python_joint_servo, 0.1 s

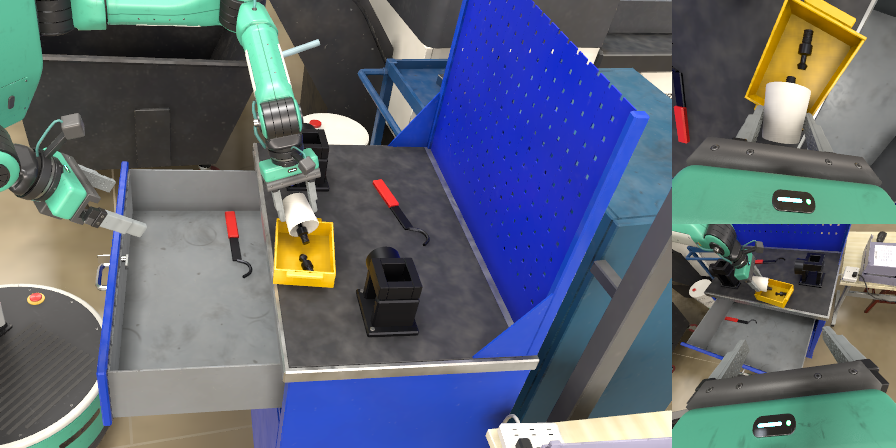R joints 55 35 -29 114 -101 83 -6, 598 -116 1148, 36 70 -62, 90 -44 2, 110. L joints 91 47 -101 94 -104 71 8, 682 291 929, 27 4 -96, -63 -74 -21, 57. Torso joints 639. Camera 1199 -718 1809, -31 72 -62, 87 48 13
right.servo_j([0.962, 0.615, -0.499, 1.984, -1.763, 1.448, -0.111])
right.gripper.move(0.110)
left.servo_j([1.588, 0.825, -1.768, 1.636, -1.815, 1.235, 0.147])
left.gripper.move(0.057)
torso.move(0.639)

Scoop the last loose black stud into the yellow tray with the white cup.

left.servo_j([1.605, 0.752, -1.783, 1.554, -1.758, 1.344, 0.104])
left.gripper.move(0.048)
